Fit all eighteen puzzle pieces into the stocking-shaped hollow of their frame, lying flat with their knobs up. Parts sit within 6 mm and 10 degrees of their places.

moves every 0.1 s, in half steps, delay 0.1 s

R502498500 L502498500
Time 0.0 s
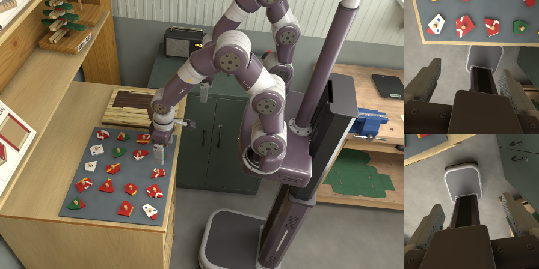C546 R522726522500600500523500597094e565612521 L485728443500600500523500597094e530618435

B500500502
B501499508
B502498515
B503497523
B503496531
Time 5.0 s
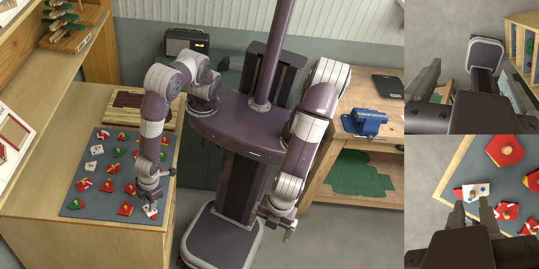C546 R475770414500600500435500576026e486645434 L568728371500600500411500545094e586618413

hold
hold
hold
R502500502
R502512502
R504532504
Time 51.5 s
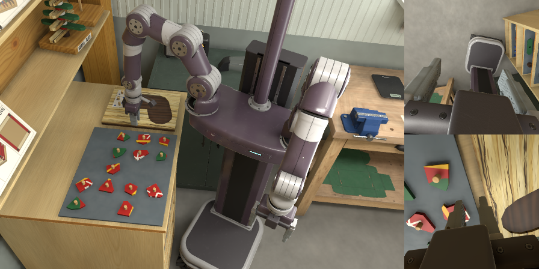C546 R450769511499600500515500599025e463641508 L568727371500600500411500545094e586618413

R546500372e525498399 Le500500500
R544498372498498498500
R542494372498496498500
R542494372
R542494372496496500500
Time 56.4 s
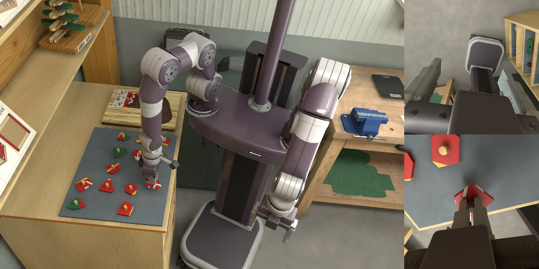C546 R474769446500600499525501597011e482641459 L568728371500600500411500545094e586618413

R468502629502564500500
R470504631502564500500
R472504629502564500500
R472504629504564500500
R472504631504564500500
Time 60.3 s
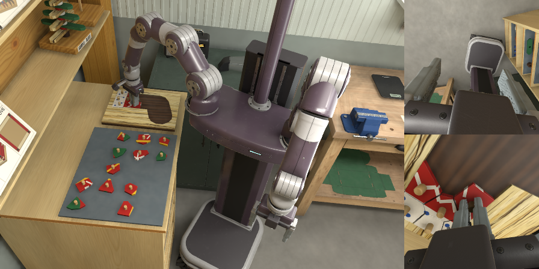C546 R440779560500600500576500435011e466660537 L568727371500600500411500545094e586618413

hold
R502500498500500500515
hold
hold
hold
R502492498
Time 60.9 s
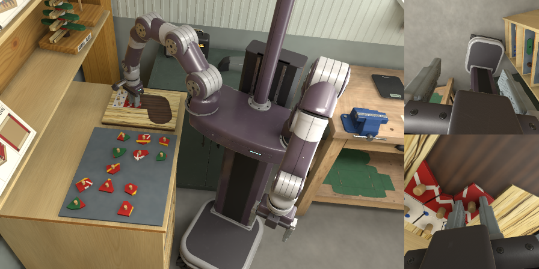C546 R440779559500600500576500435026e466660537 L568727371500600500411500545094e586618413

R502474498
R504460490
R507456470500496500500
R513460441500492500500
R520476405500490500500
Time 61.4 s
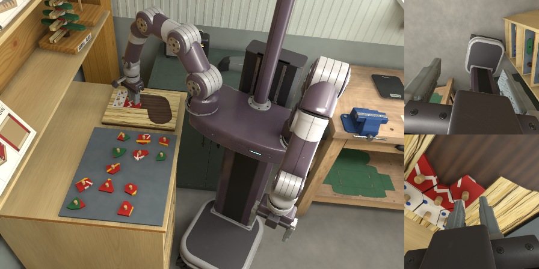C546 R442770553500600501578500437026e468650532 L568727371500600500411500545094e586618413

R528490379498488500500
R528498371498486500500
R528500371498486500500
R528498371498486500500
R530498369498486500500
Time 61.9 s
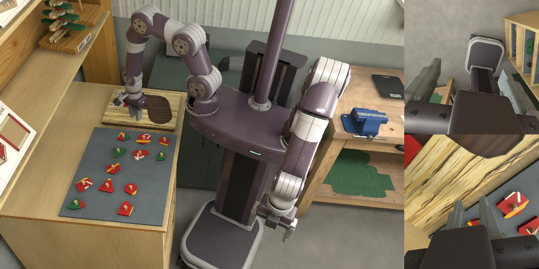C546 R449769519500600501585501447026e466643512 L567727371500600500411500545094e586618413

R530500369498488500500
R530500375498488500500
R523500391498488498500
R516502411498490498500
R509506436498492500500
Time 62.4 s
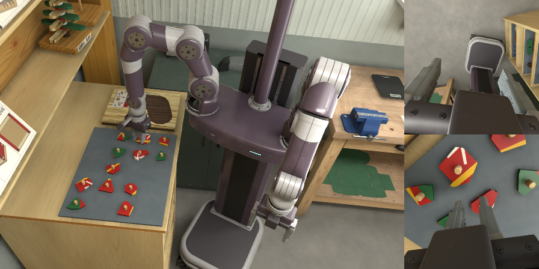C546 R456770488500600501590500457026e464642489 L567728371500600500411500545094e586618413

R506506460
R501502482
hold
hold
hold
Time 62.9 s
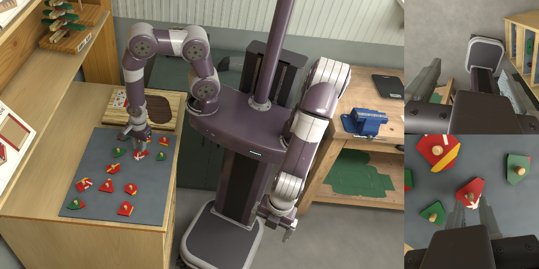C546 R457771483500600500591500458026e467643485 L568728371500600500411500545094e586618413

hold
R502498500
hold
hold
R504518502
R504538504
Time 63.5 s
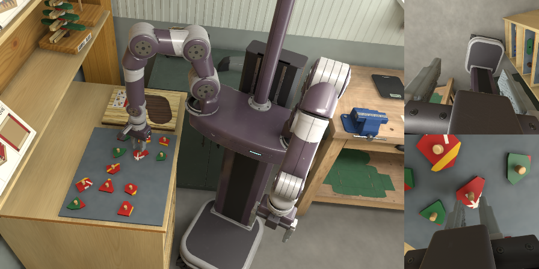C546 R457773483500600500591500458026e467645485 L568728371500600500411500545094e586618413

R502538504500498500500
R502528502
R502514500
R500502500
hold
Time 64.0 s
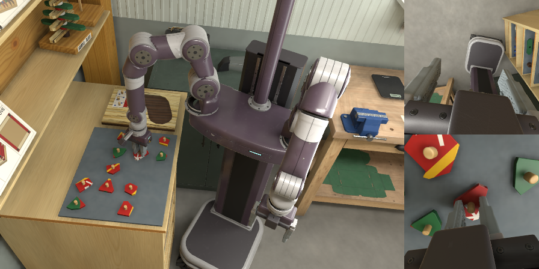C546 R457779483500600500591500459026e467652485 L568728371500600500411500545094e586618413

hold
R502498502500500500475
hold
hold
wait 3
R502478502
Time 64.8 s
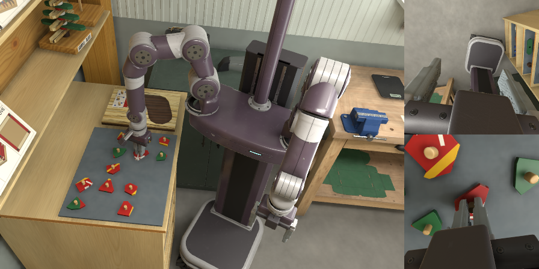C546 R457779483500600500591500459011e467652485 L568728371500600500411500545094e586618413

R502456508500498502500
R499450530500492502500
R495456556500484500500
R492472592502472498500
R488490624502464500500
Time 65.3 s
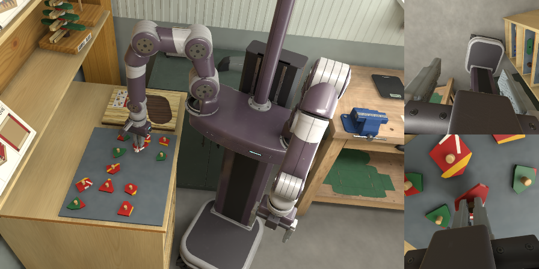C546 R455769492499600499595500468011e469642495 L568728371500600500411500545094e586618413

R486500637502460500500
R485500639502458500500
R485498641502458500500
R488498638504460500500
R488498638504458500500
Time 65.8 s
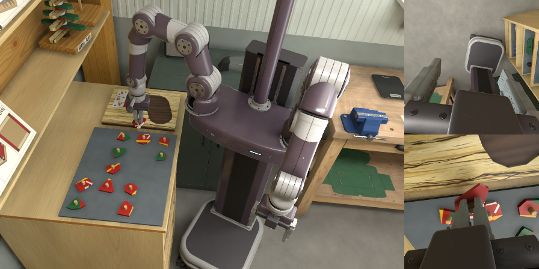C546 R450769528499600499600501505011e470644521 L567727371500600500411500545094e586618413

R486498637504458498500
R484498639504458498500
R486500631502460500500
R489506608502468500500
R492512580504476500500
